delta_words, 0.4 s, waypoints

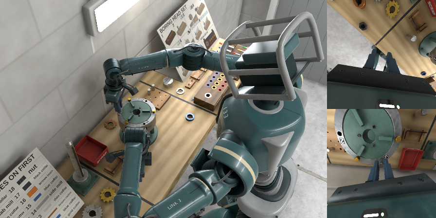R -188 1045 912, 0 100 0, -24 0 -97, 14. L -87 1021 589, 0 100 0, 0 0 100, 30. Base. Camera 1219, 0 76 65, 100 0 0

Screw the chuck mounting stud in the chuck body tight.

R right 1 cw 54 close 14 L right 0 B500500500
